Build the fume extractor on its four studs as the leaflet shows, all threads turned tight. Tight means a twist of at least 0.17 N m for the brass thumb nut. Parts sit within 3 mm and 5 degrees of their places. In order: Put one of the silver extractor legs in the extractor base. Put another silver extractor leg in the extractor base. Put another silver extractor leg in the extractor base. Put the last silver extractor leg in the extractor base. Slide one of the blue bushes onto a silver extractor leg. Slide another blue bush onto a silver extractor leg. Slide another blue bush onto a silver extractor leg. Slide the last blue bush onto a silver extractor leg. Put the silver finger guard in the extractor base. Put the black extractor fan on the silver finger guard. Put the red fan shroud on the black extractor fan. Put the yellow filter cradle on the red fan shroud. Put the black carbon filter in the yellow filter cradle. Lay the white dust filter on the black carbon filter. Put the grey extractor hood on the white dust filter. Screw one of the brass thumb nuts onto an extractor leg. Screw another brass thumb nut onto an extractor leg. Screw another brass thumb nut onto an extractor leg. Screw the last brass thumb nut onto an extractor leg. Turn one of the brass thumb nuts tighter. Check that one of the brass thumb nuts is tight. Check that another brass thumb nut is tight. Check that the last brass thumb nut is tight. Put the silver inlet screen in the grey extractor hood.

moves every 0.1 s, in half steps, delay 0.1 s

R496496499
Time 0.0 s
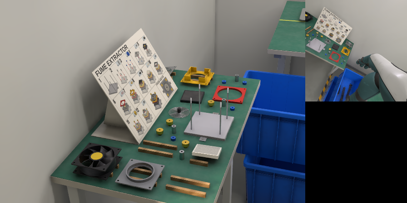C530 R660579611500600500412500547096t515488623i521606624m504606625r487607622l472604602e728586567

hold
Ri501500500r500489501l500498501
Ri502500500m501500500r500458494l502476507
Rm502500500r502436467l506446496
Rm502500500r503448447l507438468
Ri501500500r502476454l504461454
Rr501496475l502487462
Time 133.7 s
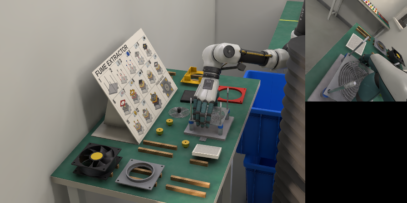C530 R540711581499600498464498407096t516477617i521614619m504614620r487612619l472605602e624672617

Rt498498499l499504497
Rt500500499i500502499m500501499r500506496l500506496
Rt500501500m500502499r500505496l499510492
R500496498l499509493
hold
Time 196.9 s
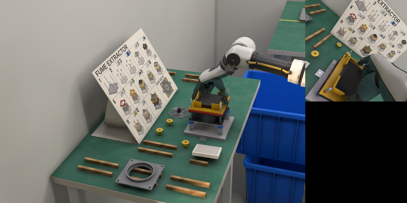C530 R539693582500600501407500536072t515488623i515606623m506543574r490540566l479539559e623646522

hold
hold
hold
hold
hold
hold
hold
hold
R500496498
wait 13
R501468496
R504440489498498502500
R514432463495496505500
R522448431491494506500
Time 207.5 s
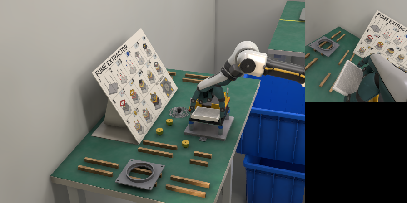C530 R534680551491598482406498533055t515499625i515593626m506544563r490543556l478542551e635644523

R513456585513504494500
R517484595513504494500
R517506595515504493500
R516528589515504495500
R511540575513502496500
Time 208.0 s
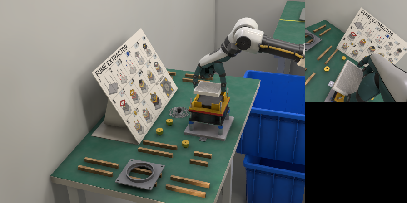C530 R538674574497600494407499537055t515499625i515593626m506544563r490543556l478542551e630639528

R507548541510502496500
R502550512
R502532498
R501510496
hold
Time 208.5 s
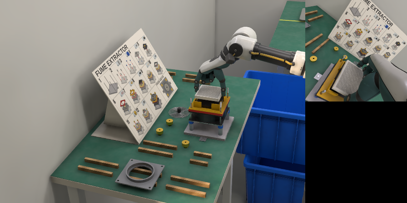C530 R540685583499600499407499538055t515499625i515593626m506544563r490543556l478542551e626642525

hold
hold
R499500496502500500500
R499504496
R499504496502498500500
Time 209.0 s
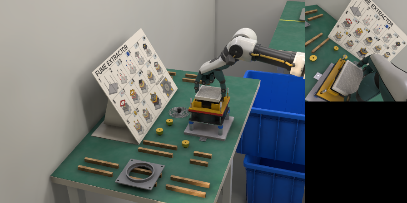C530 R540686582499600500407499538055t515499625i515593626m506544563r490543556l478542551e626643524

R499504496
R499506496
R500506498
R502504498
hold
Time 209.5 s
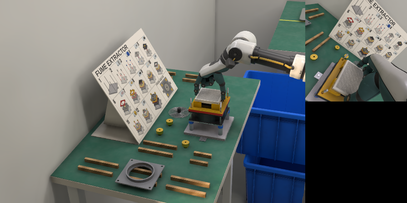C530 R539688582499600500407499537055t515499625i515593626m506544563r490543556l478542551e625644524

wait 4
R502494498
hold
hold
hold
R500504498
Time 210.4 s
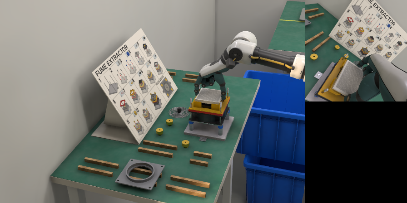C530 R540688582499600500407499537055t515499625i515593626m506544563r490543556l478542551e625644524

R500510498t502512501i500489501
R499508496t501504500i500496500
Rt500499500i500501500
Rt499497500i500503500
Rt499495500i500505500
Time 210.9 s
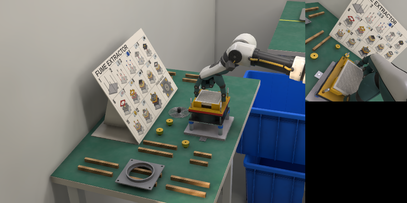C530 R540690582499600500407499537058t515496625i515595625m506544563r490543556l478542551e625645523

R502496498t499491498i500511498m500499505r500498503l500500503
Rt500493498i500509498m500500506r500499503l500499503
Rm500500506r500498506l501498506
Ri500501500m500500506r500499503l500499504
Rm500500505l500500503
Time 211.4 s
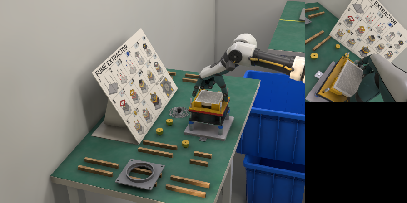C530 R540690582499600500407499537072t515488623i515606624m506544570r490541561l479540556e625645523

Rm500500504r500500502l500500502
hold
Rm500500501r500500502
Rr500500502l500500501
Rr500500502
hold
Rr500499501
Rr500499501l501499501
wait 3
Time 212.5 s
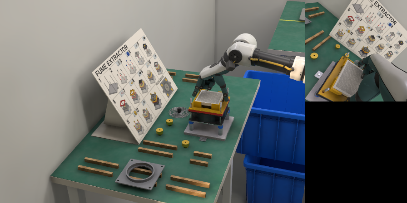C530 R540690582499600500407499537071t515488623i515604624m506544574r490540566l479539560e625645523

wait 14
R490468490
R474442480500502500500
R444442461
R420466439500502500500
R409488423500502500500
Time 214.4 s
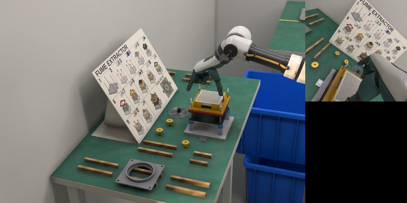C530 R530681575499600500408499538071t515488623i515604624m506544574r490540566l479539560e616647520

R412502418
R420514413
R426524412
R431530411
R433536408
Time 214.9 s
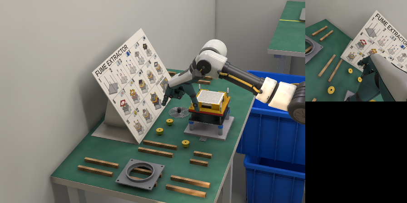C530 R509686554499600500408499539071t515488623i515604624m506544574r490540566l479539560e596657502

R433540410
R433542410500498500500
R435542410
R438544413502498500500
R436544414
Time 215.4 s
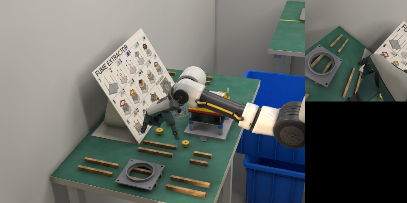C530 R491697531500600500407500538071t515488623i515604624m506544574r490540566l479539560e581659482

R436544416500498502500
R446540424
R457530443
R478514467
R494502487
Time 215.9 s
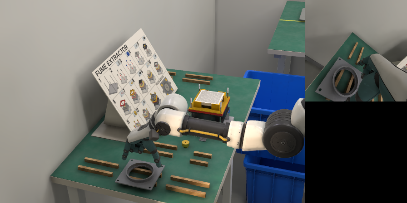C530 R478707515499600500407499537071t515488623i515604624m506544574r490540566l479539560e573655471

hold
R502498498
hold
hold
hold
Ri501501500m500500504
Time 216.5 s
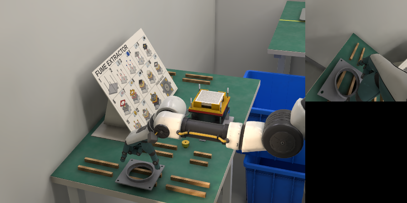C530 R478707515499600500407499537071t515488623i515604624m506544574r490540566l479539560e573655471

Ri504501500m499503520
Ri507501500m499523542
Ri507501500m500547545
Ri505501500m501558530
Rm501537511
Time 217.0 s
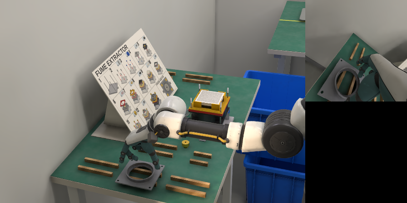C530 R478707515499600500407499537092t515488623i523606624m505585624r490540566l479539560e573655471

Rm501522501
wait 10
R502496498
hold
hold
hold
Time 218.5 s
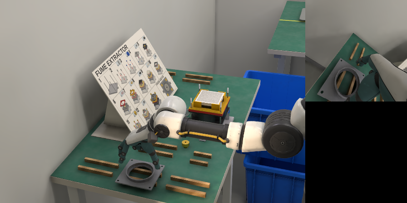C530 R478707515499600500407499537096t515488623i524606624m506606625r490540566l479539560e573655471

R502510498502498498500
R502524498
R500528500
R500524500
R500514498
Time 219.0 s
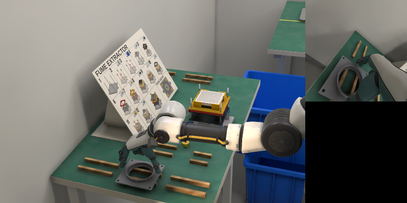C530 R478713515500600501407500536096t515488623i524606624m506607625r490540566l479539560e572654472

R501508496
hold
hold
hold
Rt500511502i500495501m500495500
hold
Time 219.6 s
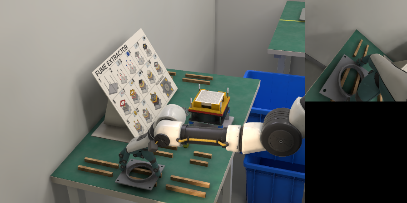C530 R478714515500600501407500536096t515490623i524605625m506606625r490540566l479539560e572654472

Ri500493501
Rt500506500i500494500m500495500
Rt500504500i500495500m500495500
Rt500499500i500501500m500495500
Rm500495500
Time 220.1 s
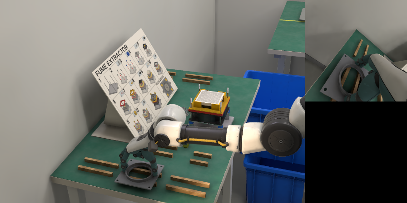C530 R478714515500600501407500536086t515497624i524599625m506599625r490540566l479539560e572654472

Rt500508501i500496501m500499500
Rt500517501i500491501m500497500r500501498l500500498
Rt501523500i499488501m500494500r500500497l501500497
R502494498m500491500
R502490498r500500497l501501497
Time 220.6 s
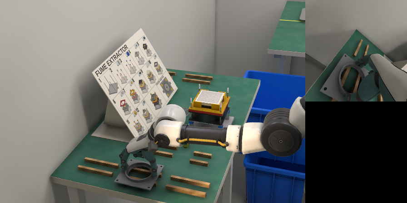C530 R478714515500600501407500536083t515500624i524598625m506598625r490540563l479539557e572654472

R502484498r500500497
R500478498l500500498
R500472498r500500497l500500498
R502472498
R502476498r500501497l500501498
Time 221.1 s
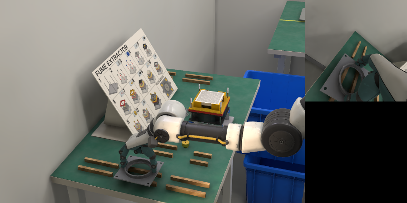C530 R478709515500600501407499536083t515500624i524598625m506598625r490540559l479540554e572655471

hold
hold
Ri499488501r499501498l500501498
hold
R504494501
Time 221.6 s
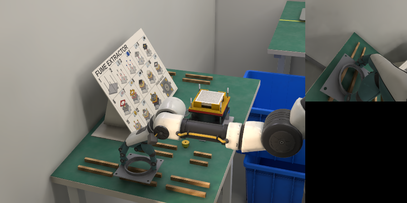C530 R478708515500600501407500536083t515500624i524598625m506598625r490541557l478541551e572655471

R514484512t500519501r500502499l500501499
R527470526
R544454541
R556442555
R564436564
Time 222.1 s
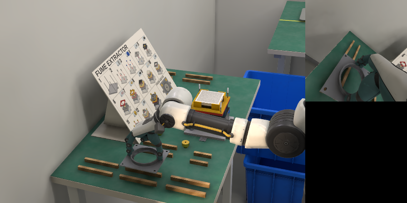C530 R488699525499600501407499536083t514500625i524597625m506598625r490543556l478542550e578658476

R564432566
R566434564
R566436564
R566438565
R567438567
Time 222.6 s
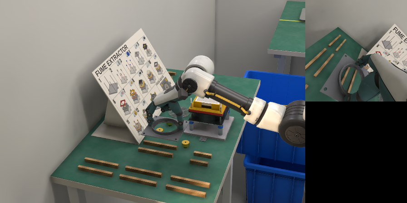C530 R504684541499600501407499536083t514500625i524597625m506598625r490543556l478542550e591660492

R569442571502498498500
R570448573
R570458577
R573468579
R573482581
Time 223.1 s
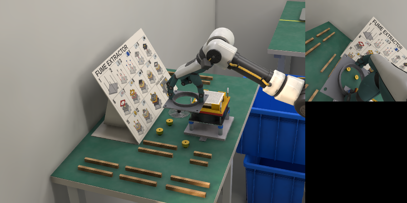C530 R522673561501600501406500535083t514500625i524597625m506598625r490543556l478542550e609652514

R573494581
R571506581
R566514576502500500500t502520500i499489502
R550528556
R530534533
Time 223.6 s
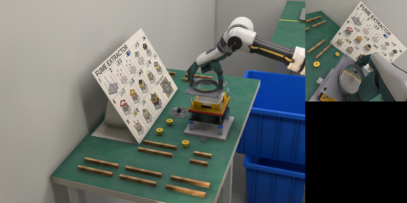C530 R539676580501600502406500535083t515500624i524598625m506598625r490543556l478542550e627640527

R512524512
hold
hold
R502496498
hold
R500498498
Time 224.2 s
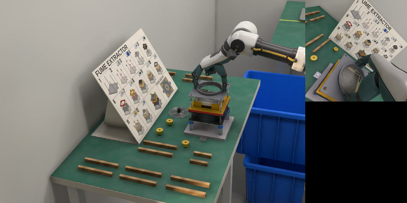C530 R541680582501600502406500535083t515500624i524598625m506598625r490543556l478542550e628640527

R497502496500500502500
R497506496
R500506498
R502504498t500519500i499488501
R501506496
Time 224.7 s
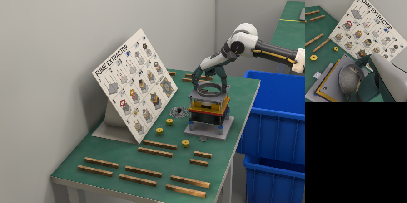C530 R540682582500600502406499535083t515500624i524598625m506598625r490543556l478542550e627641526

R501506496
hold
hold
hold
R500508498
R500518498t500514500i499491501m500494500
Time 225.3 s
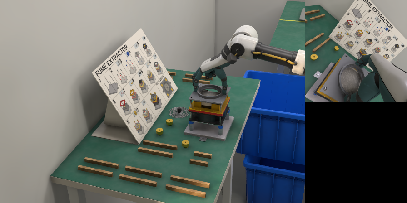C530 R540683582500600502406499535083t515500624i524597625m506598625r490543556l478542550e627642525

R499514496t500505500i500497500m500498500
R500502498t500499500i500501500m500501500
Rt500497500i500503500m500503500
Rt500495500i500501501m500505500
Rt501488498i500505500m500509500r500498504l500498504
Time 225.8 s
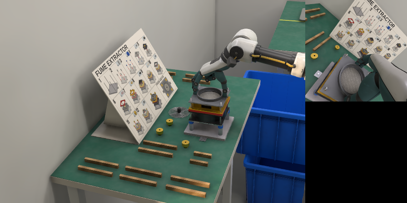C530 R540686582500600502406499535089t515496624i524600625m506601625r490543556l478542550e626643524

Rt500491499i500505500m500507500l501497504
Ri500505499m500503500r500498507l500499504
Rr500500504l500500502
Rr500500503l500500502
Rr500500502
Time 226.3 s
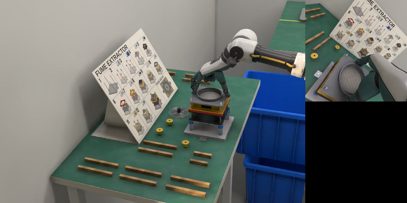C530 R540686582500600502406499535096t515487623i524606624m506607625r490541563l478540556e626643524

Rr500500502l500500502
Rr500500502
Rr500500502l501500502
hold
Rr500499501
Rl500500501
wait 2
R490468488500502500500t500512501i500488501m500488500l500499501
R477444474500504500500
R453448451500510500500t501513501i500487500m500488500
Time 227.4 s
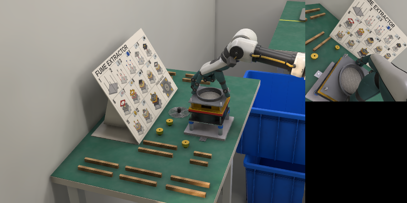C530 R538681580500600502407499536088t514494624i524596626m506598625r490540566l478539560e626643525

R433476429500516498500t501509501i500489500m500488500
R424508416498518500500i500488500m500488500
R431536419500516500500i500487500m500488500
R445564428500514500500t500501498i500488500m500488500
R456582437500514500500t500507499i500495500m500490500
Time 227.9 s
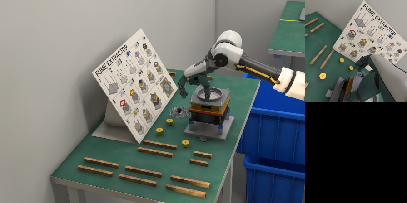C530 R521685562500600501413500549060t515504625i524578625m506580625r490540566l478539560e608657508

R471596450498514500500t500510500i500495500m500495500
R481600461498514500500t500511500m500497500
R489590473500512500500t500511500
R495574483500510500500t500503500i500497500m500496500l501500499
R500542490t500503500i500499500m500499500l501500500
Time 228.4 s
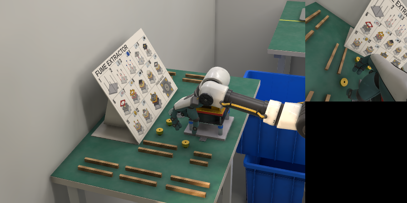C530 R516707553500600500418500558041t515517625i524574625m506574625r490540566l478539560e601663493

Rt500504500i500498500m500498500
Rt500503500i500501500m500501500
hold
hold
R500506500
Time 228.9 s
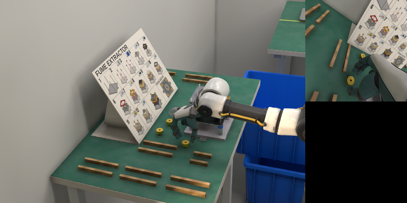C530 R516711553500600500419500559038t515520625i524573625m506573625r490540566l479539560e601663493

R500516500502502502500
R500518498
R502516498
R500510498
R500506498
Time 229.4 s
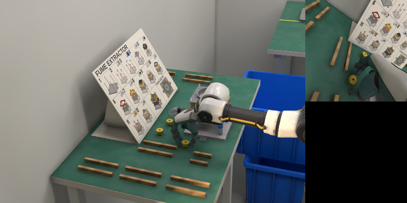C530 R516716553500600501420499560038t515520625i524573625m506573625r490540566l479539560e601663492

hold
hold
hold
Rt500506500i500495500m500495500
hold
Ri500495500m500495500
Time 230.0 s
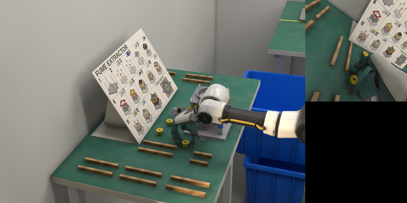C530 R516716553500600501420499560030t516524625i524570625m506570625r490540566l479539560e600663492

Rt499505500i500495500m500495500
Rt499505500i500495500m500495500
Rt500505500i500495500m500495500
Rt500500499i500495500m500495500
Ri500494500m500495500
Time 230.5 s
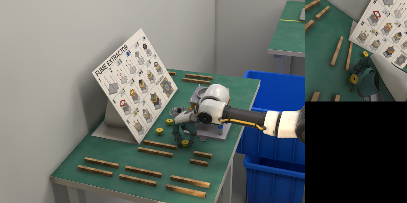C530 R516716553500600501420499560020t515529625i524563626m506563626r490540566l479539560e601663492

Rt500505499i499498500m500499500
Rt501513497i499498498m500498498r500501498l500501498
Rt502520495i499496498m500496497r500500497l500500497
Rt502520494i499492497m500493496
R502494498t502517495m500492497r500500497l501500497
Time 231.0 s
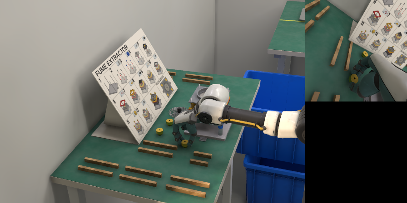C530 R516717553500600501420499560016t515532624i524564626m506563625r490540563l479539557e601663492

R502490498i498490497r500500497
R502484498t501515495l501501498
R500476498r500500497l500500498
R500472498
R500470498t502516495r500501497l500500498
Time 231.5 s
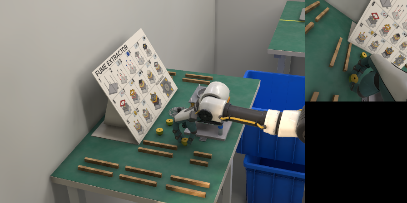C530 R516713553499600501420499560016t515532624i524563625m506562625r490540559l479539554e601663492

R502478498
R502486498
Rr499501498l500501499
hold
hold
R506476499r500502499l500501499
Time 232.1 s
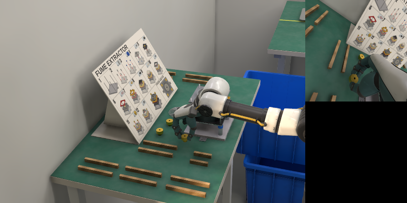C530 R516710553500600501420499560016t515532624i524563625m506562625r490541556l478541552e601663493

R512452500
R523426502
R535412504
R546404510500498502500
R556406517
